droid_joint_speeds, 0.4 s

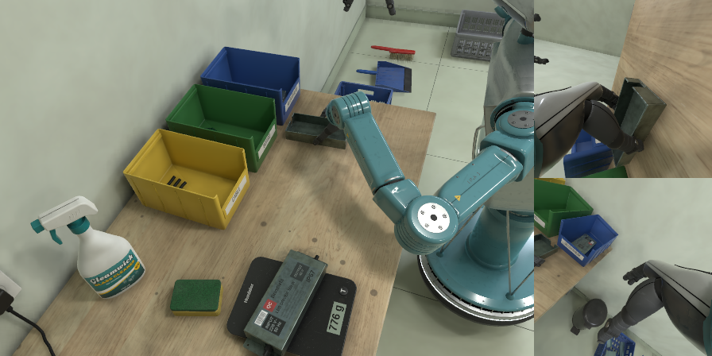R joints 146 19 -82 92 -88 98 -107, 521 -44 1121, 0 0 -100, 100 0 0, 96, tips 15 -12 123, 21 106 124, 4 106 125. L joints 95 66 -62 117 95 -59 -50, 563 223 922, 54 2 -84, -4 100 0, 73, tips 16 -4 125, 21 -95 127, 4 -88 126. Torso joints 136. Camera 303 1004 1697, 33 -57 -76, -92 -39 -10

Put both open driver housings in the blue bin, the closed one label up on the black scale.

[0.00, 0.00, 0.00, 0.00, 0.00, 0.00, 0.00, 0.00, 0.000, 0.000, 0.000, 0.000, 0.000, 0.000, 0.000, 0.000, 0.000, 0.01, 0.00, 0.01, 0.00, 0.01, -0.02, 0.00, 0.44, 0.003, -0.037, -0.012, -0.002, 0.028, 0.001, -0.001, 0.024, -0.006, 0.000]
